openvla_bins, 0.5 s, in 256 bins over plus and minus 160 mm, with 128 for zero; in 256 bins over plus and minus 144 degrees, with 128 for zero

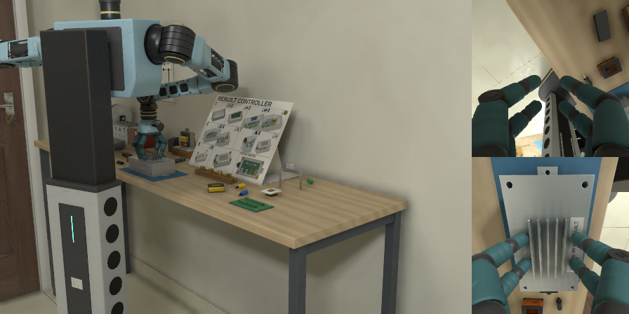R -315 -9 1929, 0 98 21, -76 14 -63, 49, tips 19 -33 131, 19 32 131, -19 32 131, -19 -33 131. L -582 -156 2085, 1 98 21, 100 -3 9, 21, tips 18 19 131, 19 -19 131, -19 -19 131, -19 19 131. Base. Camera 461, -1 -98 -21

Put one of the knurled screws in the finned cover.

128 114 125 128 128 128 115 128 129 128 128 128 128 128 128 128 128 129 128 128 128 128 128 128 128 49 128 128 128 128 128 128 128 128 128 128 128 128 128 128 128
